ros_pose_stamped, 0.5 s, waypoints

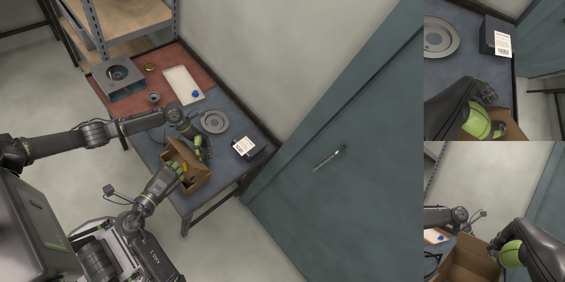R 452 -25 244, 62 39 -68, 73 5 68, 0, tips 15 42 125, 21 52 126, 4 50 125, -13 51 122, -28 53 109. L 612 -26 108, -30 -84 -46, -80 -5 60, 44, tips 15 -17 124, 21 -76 126, 4 -76 125, -13 -77 122, -27 -79 109. Base. Camera 285 -296 997, 39 31 -87, 77 -62 13
right_pose: {position: {x: 0.4516, y: -0.0251, z: 0.2444}, orientation: {x: 0.578, y: 0.713, z: 0.377, w: 0.126}}
right_gripper: {position: 0.0000}
right_thumb: {thumb_x: 0.0148, thumb_y: 0.0416, thumb_z: 0.1248}
right_index: {index_x: 0.0211, index_y: 0.0518, index_z: 0.1261}
right_middle: {middle_x: 0.0042, middle_y: 0.0503, middle_z: 0.1252}
right_ring: {ring_x: -0.0127, ring_y: 0.0506, ring_z: 0.1220}
right_little: {little_x: -0.0278, little_y: 0.0526, little_z: 0.1094}
left_pose: {position: {x: 0.6120, y: -0.0258, z: 0.1081}, orientation: {x: 0.712, y: -0.473, z: 0.126, w: 0.503}}
left_gripper: {position: 0.0441}
left_thumb: {thumb_x: 0.0150, thumb_y: -0.0173, thumb_z: 0.1240}
left_index: {index_x: 0.0211, index_y: -0.0764, index_z: 0.1257}
left_middle: {middle_x: 0.0043, middle_y: -0.0764, middle_z: 0.1254}
left_ring: {ring_x: -0.0125, ring_y: -0.0765, ring_z: 0.1217}
left_little: {little_x: -0.0274, little_y: -0.0788, little_z: 0.1093}
base: {forward: 0.0000, left: 0.0000, turn_left: 0.000}

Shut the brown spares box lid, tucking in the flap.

right_pose: {position: {x: 0.4936, y: -0.0176, z: 0.2522}, orientation: {x: 0.587, y: 0.708, z: 0.371, w: 0.129}}
right_thumb: {thumb_x: 0.0151, thumb_y: 0.0445, thumb_z: 0.1239}
right_index: {index_x: 0.0207, index_y: 0.0485, index_z: 0.1250}
right_middle: {middle_x: 0.0043, middle_y: 0.0497, middle_z: 0.1244}
right_ring: {ring_x: -0.0127, ring_y: 0.0514, ring_z: 0.1220}
right_little: {little_x: -0.0278, little_y: 0.0532, little_z: 0.1094}
left_pose: {position: {x: 0.6088, y: -0.0252, z: 0.1086}, orientation: {x: 0.710, y: -0.461, z: 0.093, w: 0.524}}
left_gripper: {position: 0.0447}
left_thumb: {thumb_x: 0.0143, thumb_y: -0.0166, thumb_z: 0.1237}
left_index: {index_x: 0.0211, index_y: -0.0767, index_z: 0.1254}
left_middle: {middle_x: 0.0044, middle_y: -0.0756, middle_z: 0.1253}
left_ring: {ring_x: -0.0125, ring_y: -0.0763, ring_z: 0.1217}
left_little: {little_x: -0.0274, little_y: -0.0790, little_z: 0.1093}
